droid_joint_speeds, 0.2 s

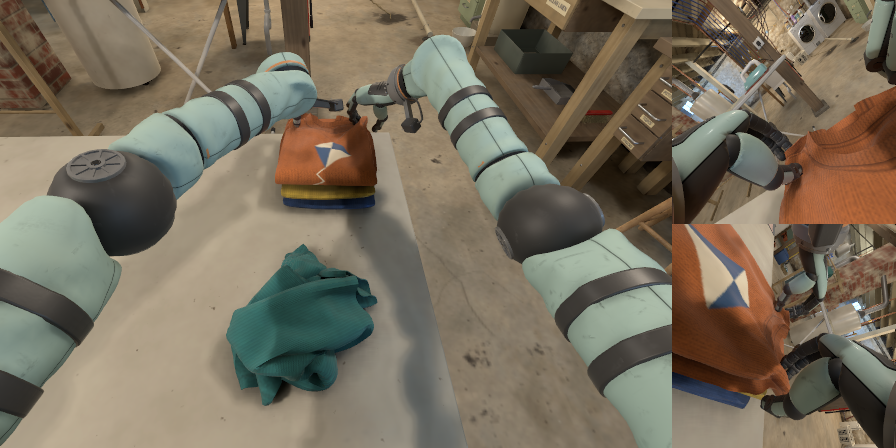R joints 87 20 -12 35 75 -72 -36, 786 -100 69, 32 -1 -95, 48 86 16, 30, tips 13 18 105, 18 61 105, 4 61 105. L joints 104 15 -81 27 66 -56 79, 812 46 67, 28 0 -96, -95 -18 -27, 14, tips 13 -28 104, 18 -54 105, 4 -54 105. Torso joints 140. Base. Head -3 35. Camera 221 -4 441, 63 -4 -78, -5 -100 1

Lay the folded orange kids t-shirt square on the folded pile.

[-0.15, 0.10, 0.05, 0.24, 0.05, -0.09, 0.03, 0.63, 0.000, 0.000, 0.000, 0.000, 0.000, 0.000, 0.000, 0.000, 0.000, -0.03, -0.15, -0.16, -0.30, -0.34, 0.42, 0.10, 0.81, 0.000, 0.000, 0.000, 0.000, 0.000, 0.000, 0.000, 0.000, 0.000, 0.000, 0.000, 0.000, 0.00, 0.00, 0.00]
